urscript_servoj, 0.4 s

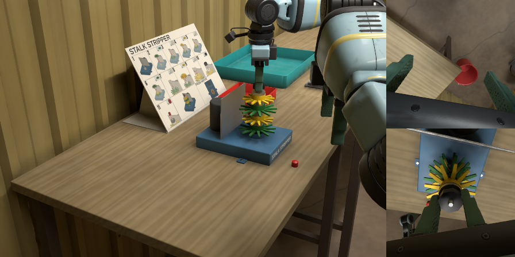R joints -22 128 61 83 111 -94 -153, 549 -390 201, 0 -1 -100, -1 -100 1, 32. L joints 138 18 -67 97 -70 115 -93, 428 57 287, 0 0 -100, 0 100 0, 110. Torso joints 342. Base. Camera 586 820 629, 11 -90 -42, -99 -12 -2
servoj([-0.3815, 2.2290, 1.0709, 1.4562, 1.9333, -1.6462, -2.6741]) # right
rq_move(180) # right
servoj([2.4005, 0.3136, -1.1641, 1.6901, -1.2154, 2.0084, -1.6292]) # left
rq_move(0) # left
set_torso([0.342])
set_base([0.000, 0.000, 0.0000])

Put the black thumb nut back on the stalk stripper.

servoj([-0.3225, 2.2544, 0.9623, 1.4552, 1.9893, -1.5955, -1.7606]) # right
rq_move(255) # right
servoj([2.4008, 0.3129, -1.1643, 1.6879, -1.2159, 2.0089, -1.6307]) # left
set_base([0.000, 0.000, 0.0002])
